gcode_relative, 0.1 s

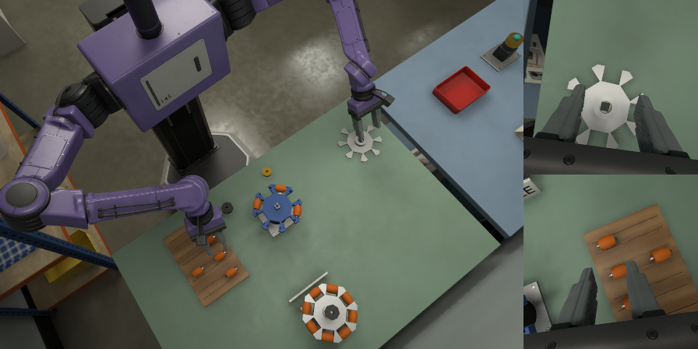R 514 -204 133, 46 -15 -87, -30 -95 0, 35. L 526 393 105, 50 -7 -86, -14 -99 0, 57. Base. Camera 755 -202 1133, -30 21 -93, 64 76 -3

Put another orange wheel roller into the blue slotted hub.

T1 G91 G1 X1.7 Y-20.9 Z-16.3 A0.1 B0.2 C2.8 S34.8
